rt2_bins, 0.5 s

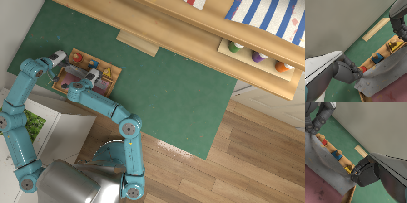R 647 10 967, 0 0 -100, 94 -35 0, 0, tips 16 41 122, 22 55 125, 4 55 124. L 724 174 982, 0 1 -100, -94 35 0, 0, tips 14 -43 123, 23 -43 123, 4 -48 126. Base. Camera 437 -305 1932, 11 0 -99, 6 -100 0

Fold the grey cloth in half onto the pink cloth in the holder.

0 104 138 109 128 128 128 255 128 128 128 128 128 128 128 128 128 103 138 105 128 128 128 255 128 128 128 128 128 128 128 128 128 128 128 128
